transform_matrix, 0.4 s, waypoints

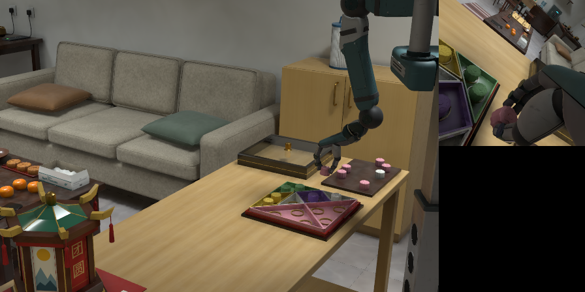R 238 352 101, -2 10 -99, 57 82 7, 25, tips 16 27 125, 21 67 125, 4 67 126. Base. Camera -1663 601 834, 94 5 -33, 6 -100 1
matrix: -0.823 0.568 -0.019 0.238 0.564 0.820 0.103 0.352 0.074 0.074 -0.995 0.101; gripper: 0.025; thumb: 0.016 0.027 0.125; index: 0.021 0.067 0.125; middle: 0.004 0.067 0.126
base: 0.000 0.000 0.000

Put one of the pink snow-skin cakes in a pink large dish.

matrix: -0.926 0.364 -0.103 0.118 0.347 0.926 0.152 0.385 0.151 0.105 -0.983 0.090; gripper: 0.024; thumb: 0.016 0.028 0.124
